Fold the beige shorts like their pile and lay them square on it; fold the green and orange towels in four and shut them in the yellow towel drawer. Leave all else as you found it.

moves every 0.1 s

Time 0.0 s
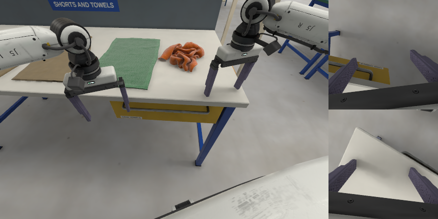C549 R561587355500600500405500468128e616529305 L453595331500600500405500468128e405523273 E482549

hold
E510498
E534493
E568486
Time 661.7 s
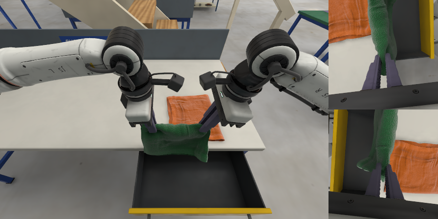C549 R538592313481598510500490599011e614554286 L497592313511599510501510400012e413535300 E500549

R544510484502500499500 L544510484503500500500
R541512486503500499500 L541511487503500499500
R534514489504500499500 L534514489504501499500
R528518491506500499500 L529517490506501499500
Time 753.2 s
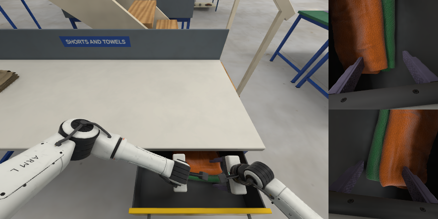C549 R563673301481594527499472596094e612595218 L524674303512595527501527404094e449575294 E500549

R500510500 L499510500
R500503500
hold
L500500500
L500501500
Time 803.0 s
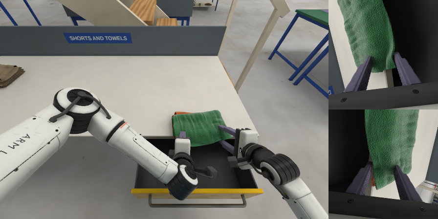C549 R566630332484563576500423564053e602599211 L524632325513563576501577436053e454556302 E500549

R500498498 L500498497
R500498498500500500490 L500498497500500501490
R500499497500500500490 L500499498500500501490
R500499497500500500492 L500499498500500500493
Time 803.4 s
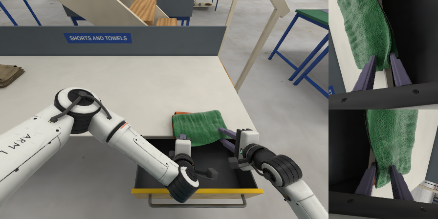C549 R566630331484563576500423564033e603599210 L524632324513563576500577436034e455556302 E500549

R500498497 L500499497
R500499497500500500490 L500499497500500500491
R500501497500500500490 L500501497
R501502497500500500492 L500502497500500500492
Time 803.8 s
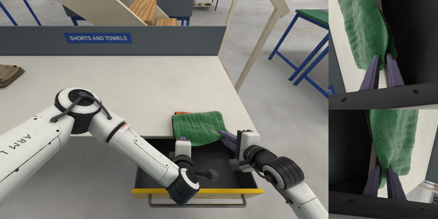C549 R566630330484563576500423564016e603598209 L524631323513563576500577436018e455556302 E500549

R500503497 L500504497
R500504497500500500494 L500504497500500500495
R500504497500500500494 L500503497
R500502498500500500495 L500502498
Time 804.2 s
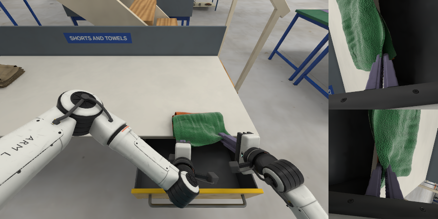C549 R567631329484563576500423564010e603598207 L524633321513563576500577436004e455558302 E500549

R500501499500500500495
R500501500500500500495
L500500500500500500490
hold
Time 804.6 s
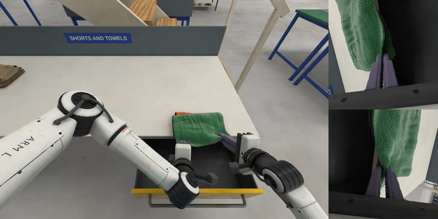C549 R567631329484563576500423564010e602598207 L524633321513563576500577436003e456558302 E500549

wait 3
R500497501 L500497502
R500495503501500500500 L500493503501500500500
R500494505502500500500e495503500 L500491504502500500500
R500493506503500500500e493503500 L500491505503500500500
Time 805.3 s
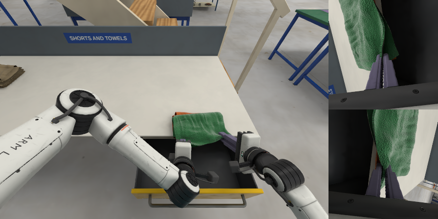C549 R566629330484562577500422563010e602598207 L524631322513562577501578437003e455557302 E500549

R500493507504500500500e494503501 L500490507504500500500
R500494508504500499500e495504502 L500490509504500500500
R500494509503500500500e495504504 L500491511503500500500
R500494510503500500500 L500493511503500500500
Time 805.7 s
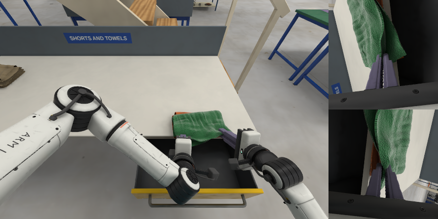C549 R566627333484558580500419559009e599600208 L524627326513558580501581441003e455554303 E500549

R500496510503500500500 L500495511503500500500
R500498508503500500500 L500496511
R500498507 L500496510502500500500
R500498507502500500500 L500497508502500500500
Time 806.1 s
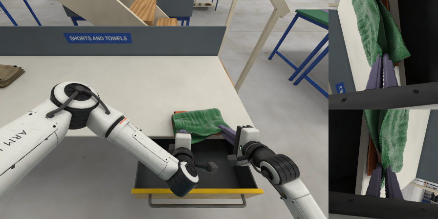C549 R566626337484556581499417556009e599601211 L524625330513556582501583444003e454553303 E500549

L500499505
hold
hold
hold
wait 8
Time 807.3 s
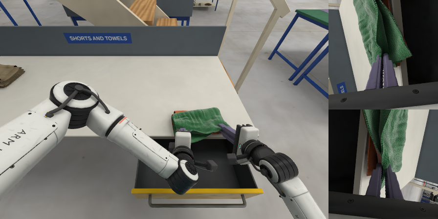C549 R566625338484555582500417556009e599601211 L524624332513555582500583444003e454553303 E500549

hold
R500499501500500500511 L500499501499500500517
R500498502498500500527 L500498501497500500533
R500496502494500500500 L500497502494500500500
R500496502490500500540e504503525 L500497503491500500540
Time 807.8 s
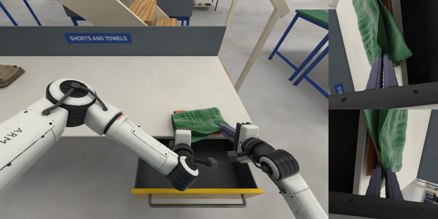C549 R566625338484559579500419559012e600601215 L524624332513559580500580440007e453551304 E500549

R500496502487500500540 L499497502487500500540
R499496501485500500540 L500497500485500500540
R500496499484500500526 L500497500484500500530
R500498498483500500528 L500499499484500500533
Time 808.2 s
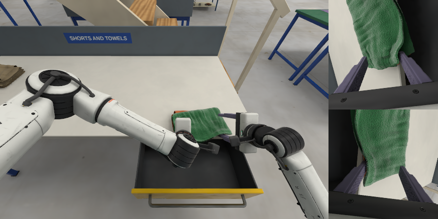C549 R566623338484574565500434575078e602602230 L524622332513575565501566425078e447546305 E500549

R500501496484500500500 L500501498485500500500
R500502494486500500516 L501503496486500500517
R500503493488500500500 L500503494488500500500
R500504492490500500500 L500503493490500500500
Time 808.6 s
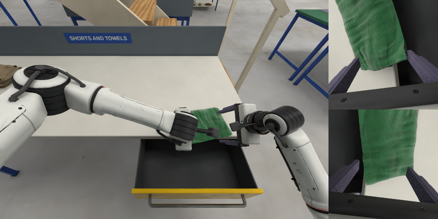C549 R566623336484586548500451587115e603600243 L524623331513587548501548413115e443544306 E500549

R500506492493500500500e497500506 L500504494494500500500
R500506494 L500505494497500500500
R500504497499500500500 L500505497
R500503499 L500503499499500500500
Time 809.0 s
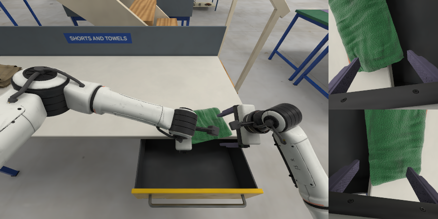C549 R566626334484589542500457590115e603600244 L524625329513589543501543410115e443545305 E500549

hold
L500500500
hold
hold
R503501497503499501496 L503502497503500501496
